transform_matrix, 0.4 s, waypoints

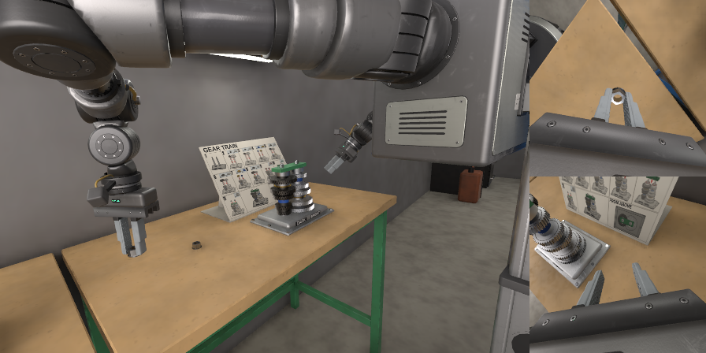R 568 -225 133, 43 56 -71, 80 -60 1, 51. L 412 562 118, 0 1 -100, 74 68 1, 21. Base. Camera -150 630 358, 79 -57 -22, -60 -80 -6
right matrix: 0.420 0.800 0.428 0.568 0.567 -0.600 0.564 -0.225 0.708 0.005 -0.706 0.133; gripper: 0.051
left matrix: -0.676 0.737 0.005 0.412 0.737 0.676 0.006 0.562 0.001 0.008 -1.000 0.118; gripper: 0.021
base: 0.000 0.000 0.000

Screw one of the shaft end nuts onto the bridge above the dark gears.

right matrix: 0.421 0.800 0.428 0.569 0.567 -0.600 0.565 -0.225 0.709 0.005 -0.706 0.133
left matrix: -0.681 0.732 0.004 0.443 0.732 0.681 0.001 0.424 -0.002 0.004 -1.000 0.168; gripper: 0.000
